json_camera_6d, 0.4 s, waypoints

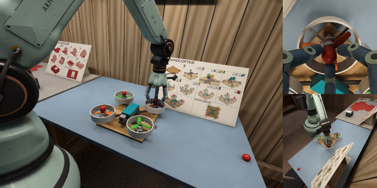R 71 32 653, -6 89 44, -19 43 -88, 27, tips 0 -22 146, 18 11 146, -19 11 147. Base. Camera 406, 7 -89 -45
{"arm": {"position": [0.071, 0.032, 0.653], "rotation": [0.980, 0.134, -0.144, -0.188, 0.426, -0.885], "gripper": 0.027, "thumb": [0.000, -0.022, 0.146], "index": [0.018, 0.011, 0.146], "middle": [-0.019, 0.011, 0.147]}, "base": [0.000, 0.000, 0.000]}

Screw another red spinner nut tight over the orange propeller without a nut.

{"arm": {"position": [0.071, 0.031, 0.653], "rotation": [0.808, -0.222, 0.546, 0.586, 0.394, -0.708], "gripper": 0.029, "thumb": [0.000, -0.022, 0.146], "index": [0.019, 0.011, 0.146], "middle": [-0.020, 0.011, 0.147]}, "base": [0.000, 0.000, 0.000]}
